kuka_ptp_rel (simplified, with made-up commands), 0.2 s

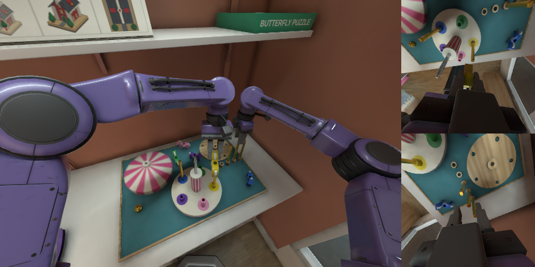R joints 102 32 84 75 -43 -113 -17, 594 -173 982, 0 1 -100, 99 11 0, 35. L joints 139 -4 48 76 16 -101 80, 436 -42 1053, -28 0 -96, 1 -100 0, 21. Torso joints 704. Base. Camera 135 1 1427, 74 2 -67, 2 -100 0

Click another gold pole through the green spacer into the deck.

R: PTP_REL {A1 -0.07, A2 0.05, A3 -0.04, A4 -0.25, A5 -0.07, A6 0.06, A7 -0.34}
L: PTP_REL {A1 -1.89, A2 -1.82, A3 -1.06, A4 -3.77, A5 0.94, A6 -0.94, A7 1.28}
L: GRIP(11.5)
